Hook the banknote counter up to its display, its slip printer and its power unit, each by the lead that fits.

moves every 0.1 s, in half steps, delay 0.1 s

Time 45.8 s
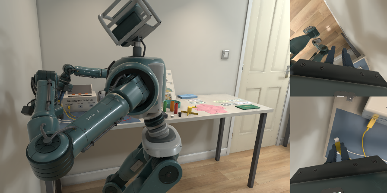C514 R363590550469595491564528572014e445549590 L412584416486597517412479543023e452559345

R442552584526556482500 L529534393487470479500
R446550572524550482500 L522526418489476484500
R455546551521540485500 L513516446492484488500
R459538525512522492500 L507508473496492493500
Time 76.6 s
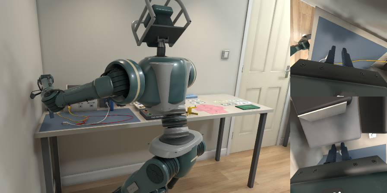C514 R430608608492597523594500533016e509550590 L367604521504600502451500587021e403560456

R490502528
R499502502502500501500
hold
hold
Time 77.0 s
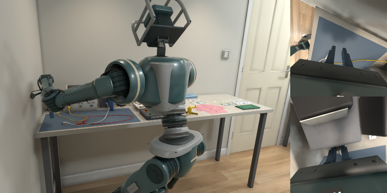C514 R430608609492597524595500533016e509549590 L367604521504600502451500587021e403560456

hold
hold
hold
R502502496502500501500
hold
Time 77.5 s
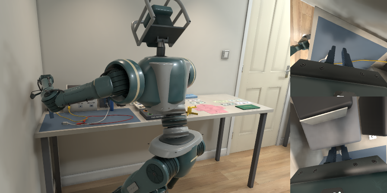C514 R430608609492597524595500533016e509550590 L367604521505600502451500587021e403560456

hold
R500500500500500500500
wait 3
R500500500500500500512
hold
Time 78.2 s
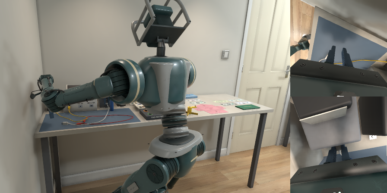C514 R430608609491596525595500533016e510550590 L367604521505600502451500587021e403560456

hold
hold
hold
hold
L513504500503510495500
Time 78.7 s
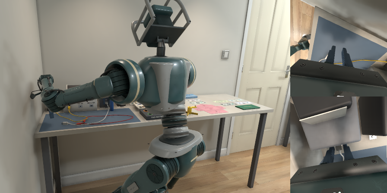C514 R430608609491596525595500533028e510550590 L367604521505600502451500587021e403560456

L528508499504524488500
L544512498506538480500
L552514500509546475500
L546520499508540477500
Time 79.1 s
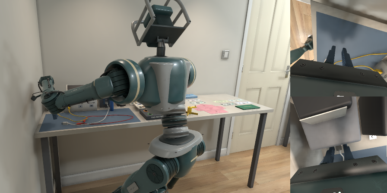C514 R430608609491596525595500533028e510550590 L374606521515599504470501595021e404561455

L532526499506528485500
L518534500502514492500
L506534501
L500524500500500500500
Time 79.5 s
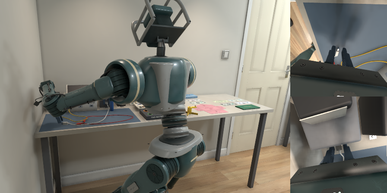C514 R430608609491596525595500533028e510550590 L380612521526597503487500599021e405565455

hold
L500500500
hold
hold
L500504500
